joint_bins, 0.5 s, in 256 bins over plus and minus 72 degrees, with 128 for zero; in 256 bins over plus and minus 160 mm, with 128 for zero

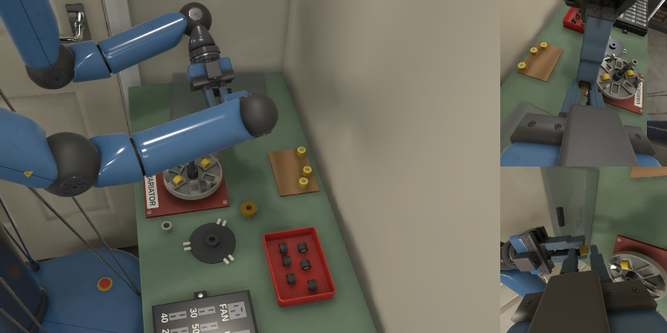R joints -34 34 59 45 -89 5, 457 233 133, -35 61 -71, 36 -61 -71, 25. L joints 36 -3 103 55 -101 -85, 442 259 114, 41 -70 -59, -86 -50 0, 18. Torso joints 777. Base. Camera 603 -538 908, -7 64 -76, 99 16 3

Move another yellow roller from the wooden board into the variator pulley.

127 128 126 128 129 127 0 128 128 128 128 128 128 0 128 128 128 128
